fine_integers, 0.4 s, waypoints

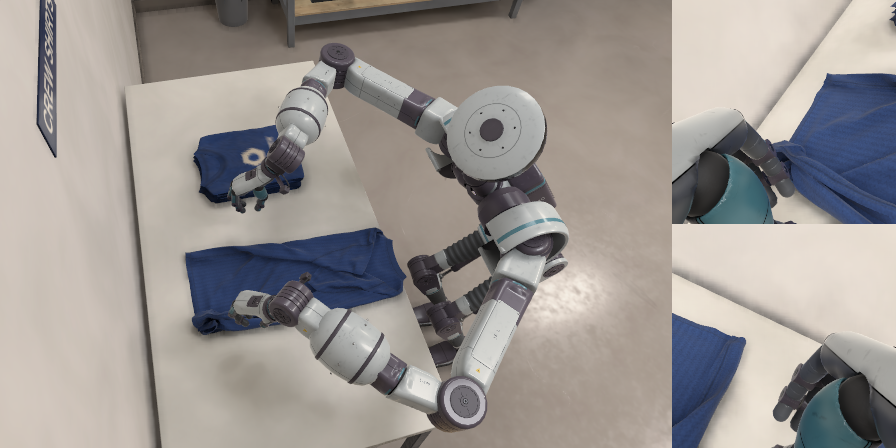R 775 -225 138, -1 0 -100, 96 -26 -1, 25, tips 21 35 153, 30 81 155, 6 81 155. L 837 153 134, 0 0 -100, -81 59 0, 26, tips 21 -35 153, 30 -81 155, 5 -81 154. Base. Camera 885 800 1509, -21 -53 -82, -96 29 6
77493,-22549,13803,-24974,-19056,129,2535,2086,3541,15348,2976,8110,15494,596,8122,15473,83690,15264,13353,14299,-27969,65,2569,2126,-3495,15349,2984,-8113,15475,547,-8094,15442,0,0,0

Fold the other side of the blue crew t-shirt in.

77518,-22566,13740,-24972,-19055,132,2536,2098,3526,15349,2970,8046,15491,601,8068,15467,91972,9874,12296,7279,-30596,175,2682,2126,-3395,15349,2984,-8214,15475,547,-8194,15442,15,-1,1
